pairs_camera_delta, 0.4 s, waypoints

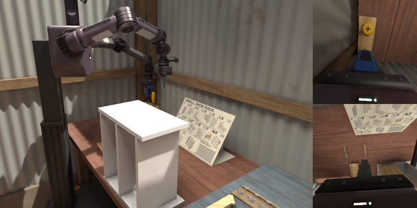R 40 -105 1356, 0 95 32, 55 26 -79, 0. L -72 -107 2039, -1 95 31, -83 16 -53, 42. Base. Camera 711, 1 -95 -31

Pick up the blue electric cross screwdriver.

R: position x=-48 y=+94 z=+38 rotation rx=-0.1 ry=-27.8 rz=-9.0 grip=+20 | L: position x=+0 y=-47 z=-15 rotation rx=-0.1 ry=+0.2 rz=-0.4 grip=-10 | base forward=+0 left=+0 turn_left=+0.0
